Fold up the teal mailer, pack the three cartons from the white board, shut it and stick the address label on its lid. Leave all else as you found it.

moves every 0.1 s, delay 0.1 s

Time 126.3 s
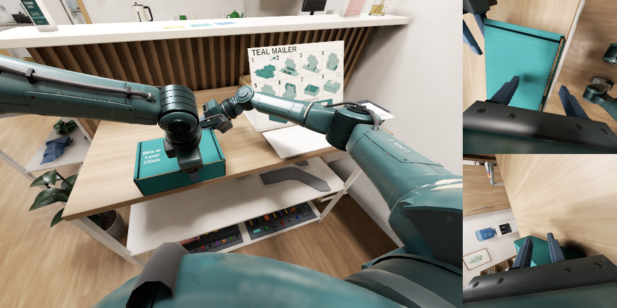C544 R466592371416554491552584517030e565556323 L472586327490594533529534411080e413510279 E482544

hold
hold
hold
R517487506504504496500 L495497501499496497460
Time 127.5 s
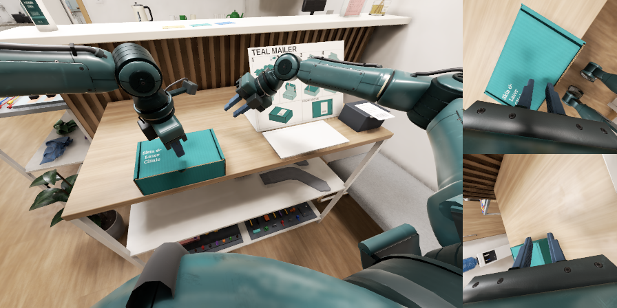C544 R502573374433570525574566511030e594536314 L464576329504598522559515420024e403512274 E482544

R551490487502517493500 L490493504497489492500e491501494
R551490487502517493500 L491493505496488493500e493500495
R552490487502517493500 L491492506496488493500e494501496
R552490487502518493500 L491494506497488493500
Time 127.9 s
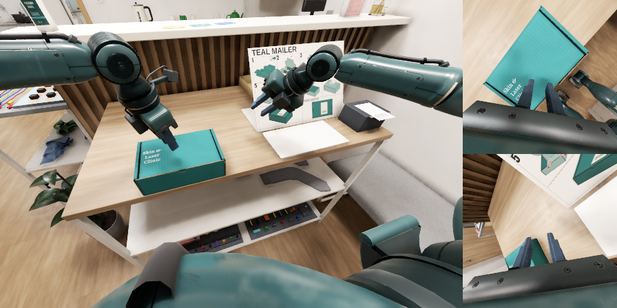C544 R523569368449574543581559494030e609533301 L460573332512598518572504431024e398513272 E482544

R552490487502518494500 L493495506497488494500
R553490487502517494500 L494496507497487495500
R555491488502517495500 L495496508498487496500
R558492490503518497500 L495497509498487497500
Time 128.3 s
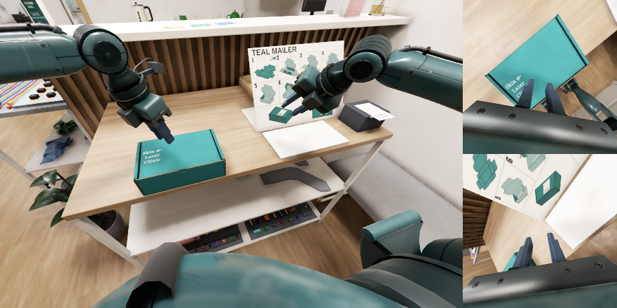C544 R546565362468576557581553474030e620535286 L457571334518597516584494446024e396514271 E482544

R560493492503518499500 L496498509497487498500
R560496496504517502500 L497499509497486499500
R557500499505515505500e510517459 L498499509498486499500
R554502502506513508500e508518460 L498499509498486499500
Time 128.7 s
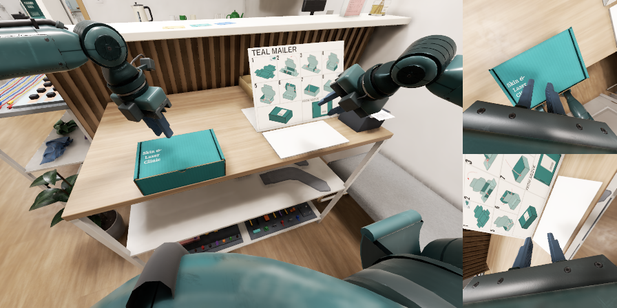C544 R571562359483572567571556458030e627541269 L456570338517597516593490464024e398514272 E482544

R553504505507512510500e505518462 L499500509498486500500
R552506508508511511500 L499501509498487500500
R551506509508510513500 L498501510498486500500e510495505
R550507509508510513500 L498501509498486500500
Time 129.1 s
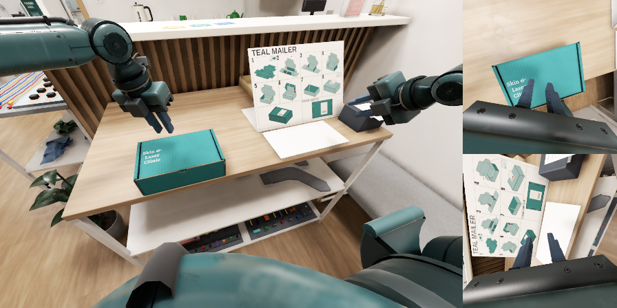C544 R594564362485562577554571454030e629548253 L455570342514598516598488484024e401513274 E482544

R549507510509510513500 L499500509498486500500
R549507510509510513500e498511485 L499501509497486500500
R550507509509509514500e497514490 L499501509497486500500
R550507509509509514500e497514495 L499501510498487500500
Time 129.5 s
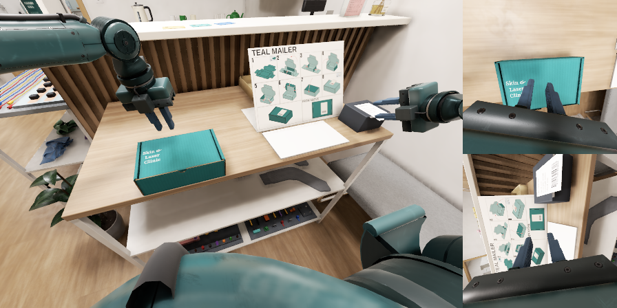C544 R615567366485549586532585458030e628553245 L455570346511598515599488506024e405512276 E482544

R549507509509509513500e497513500 L499501509498487500500
R550507509509510513500e497515504 L499501509498486501500
R546506508508509512500e496517507 L499501508498487501500
R530504505505506508500 L500500505499492500500
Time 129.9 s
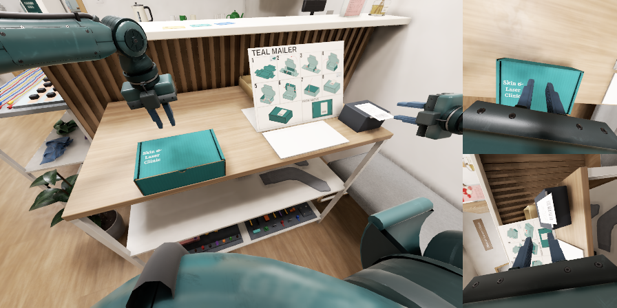C544 R636571369489534593508594467030e627559244 L454571350507599513596490526024e410512279 E482544

R510501502
hold
L500500500500500500500
R500502501501500500500 L500500501
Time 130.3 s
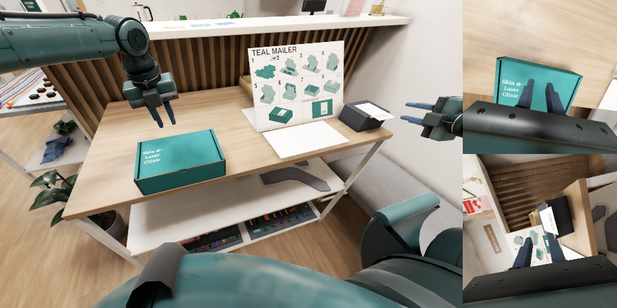C544 R641571370491531595503595469030e626562246 L454571351507599513595490530024e412512280 E482544

R502513507508500501500
R504525513515500501500
R504530517518501501500e477550518
R501526520517501501500e474546524
